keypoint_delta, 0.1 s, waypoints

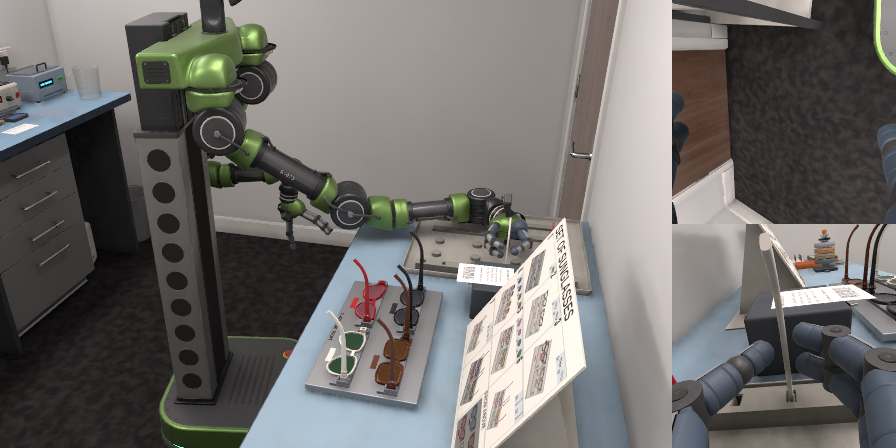R 377 681 1232, -25 2 -97, -97 2 25, 13, tips 0 -16 146, 12 15 147, -12 15 146. L -102 955 1827, 50 84 -20, -81 53 25, 126, tips 0 75 145, 12 -74 147, -12 -74 147. Base. Camera 1652, -1 44 90, 100 2 0

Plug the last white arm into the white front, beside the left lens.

R500501501490500503512499497t500507500i500493500m500495500 L500500499500500502500501502 B500500499
